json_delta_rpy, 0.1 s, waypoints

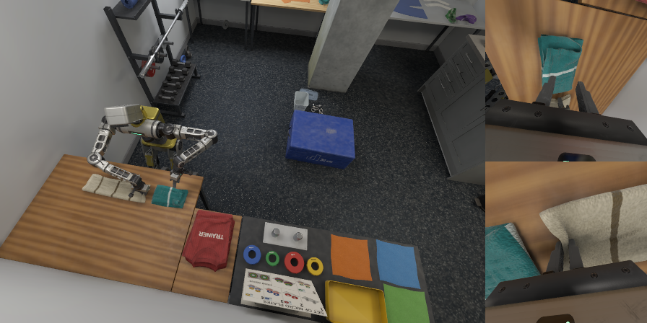R 432 59 837, 11 -7 -99, 1 -100 7, 11. L 370 333 1000, 37 -19 -91, 91 -9 40, 40. Base. Camera 859 854 2361, -48 -6 -87, -17 98 2

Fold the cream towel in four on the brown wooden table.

{"right": {"position": {"x": 0.4, "y": -5.1, "z": -3.0}, "rotation": {"roll": 0.2, "pitch": 0.1, "yaw": -0.5}, "grip": 0.05}, "left": {"position": {"x": 0.3, "y": -0.6, "z": 0.0}}, "base": {"forward": -0.1, "left": 0.0, "turn_left": 0.0}}
